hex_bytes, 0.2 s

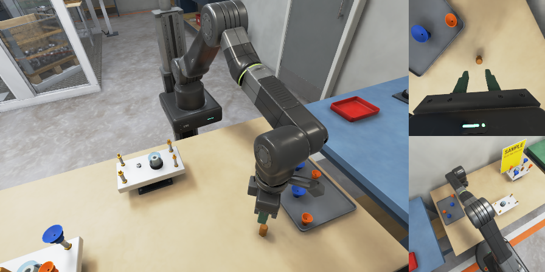R 120 514 283, -1 100 1, -31 0 -95, 39. Base. Camera 1479, -4 66 75, 100 6 0

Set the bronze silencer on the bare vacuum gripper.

85B80D8A8800800800A5F800800800
